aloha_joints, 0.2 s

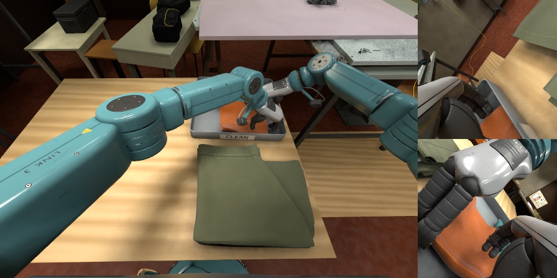R joints 85 32 -75 50 120 -64 -90, 666 -195 760, 20 16 -97, 1 99 16, 47, tips 15 16 124, 21 78 125, 4 77 125. L joints 89 -17 -87 39 91 -50 -45, 573 -189 753, 18 3 -98, 3 100 3, 47, tips 15 -16 124, 21 -78 125, 4 -78 125. Torso joints 169. Base. Head 0 55. Camera 203 0 1209, 57 0 -82, 0 -100 0
[1.562, -0.297, -1.516, 0.688, 1.582, -0.874, -0.791, 0.49, 0.015, -0.016, 0.124, 0.021, -0.078, 0.125, 0.004, -0.078, 0.125, 1.486, 0.563, -1.304, 0.866, 2.100, -1.111, -1.579, 0.49, 0.015, 0.016, 0.124, 0.021, 0.078, 0.125, 0.004, 0.077, 0.125, 0.169, 0.000, 0.000, 0.000, 0.000, 0.961]

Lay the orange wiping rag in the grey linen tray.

[1.560, -0.292, -1.512, 0.697, 1.582, -0.869, -0.800, 0.49, 0.016, -0.016, 0.124, 0.021, -0.077, 0.125, 0.004, -0.078, 0.125, 1.489, 0.568, -1.306, 0.874, 2.096, -1.108, -1.569, 0.49, 0.015, 0.016, 0.124, 0.021, 0.077, 0.125, 0.004, 0.078, 0.125, 0.169, 0.000, 0.000, 0.000, -0.002, 0.960]
